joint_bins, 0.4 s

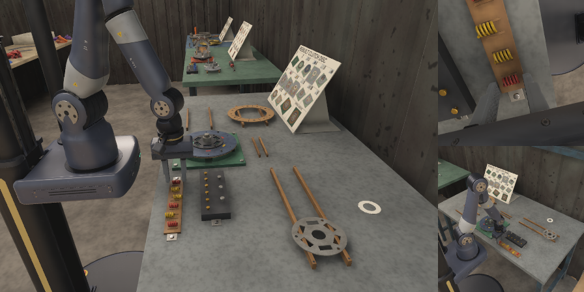R joints 18 28 127 1 25 -109, 305 -77 28, 0 1 -100, -100 0 0, 36. Torso joints 538. Base. Camera 386 -814 498, 6 89 -46, 100 -8 -3

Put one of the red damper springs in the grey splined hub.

128 128 129 126 125 131 45 128 128 128 128
